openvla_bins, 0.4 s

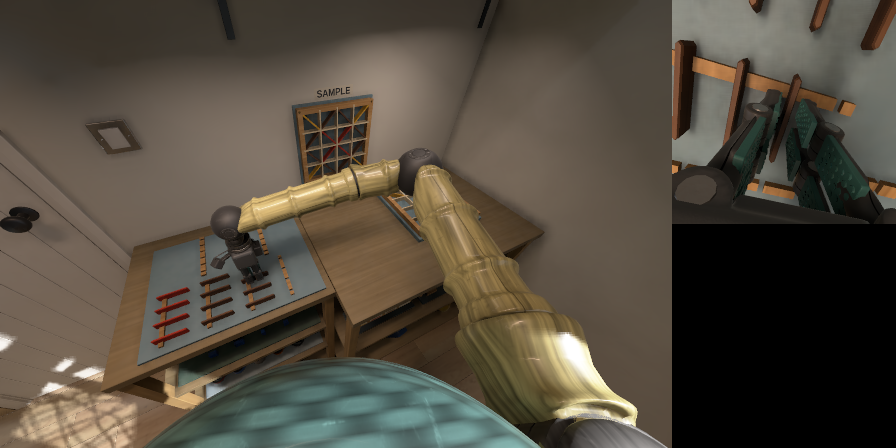R -265 162 720, 0 71 70, -42 -64 65, 17. Base. Camera 1459, 0 -71 -70

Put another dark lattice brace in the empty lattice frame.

128 128 128 128 128 128 0 128 128 128
